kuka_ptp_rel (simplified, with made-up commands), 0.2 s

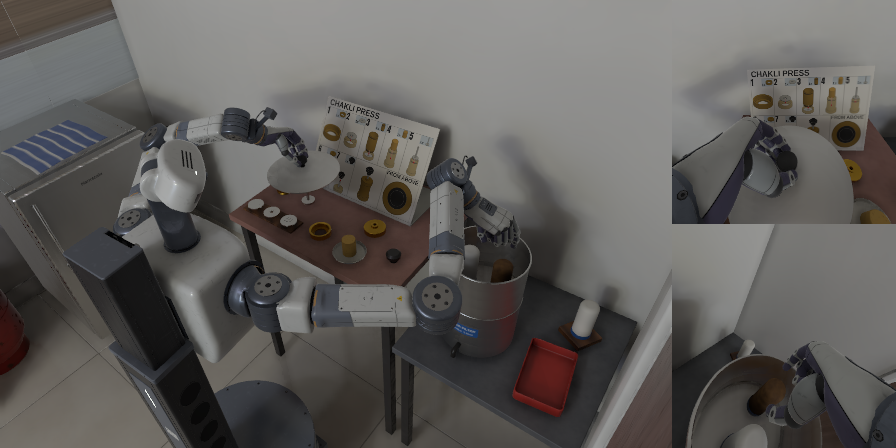R joints 90 65 -72 91 41 -115 97, 554 -537 347, 11 -15 -98, 4 -99 15, 38, tips 15 11 124, 15 83 125, 6 44 74, -10 41 66, -21 39 60. L joints 100 40 -69 119 70 -85 104, 518 48 432, 14 -53 -84, -97 -26 0, 25, tips 15 -26 124, 20 -67 125, 4 -66 126, -13 -61 122, -28 -62 110. Torso joints 516. Base. Camera -380 -789 1210, 59 48 -65, 57 -82 -8

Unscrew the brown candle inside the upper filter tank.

R: PTP_REL {A1 12.51, A2 -1.93, A3 -17.40, A4 -8.13, A5 11.50, A6 0.06, A7 8.42}
R: GRIP(37.7)
L: PTP_REL {A1 0.20, A2 -0.17, A3 0.07, A4 -0.28, A5 0.19, A6 -0.13, A7 -0.12}
L: GRIP(10.1)
SET_torso({t1 -2.0})
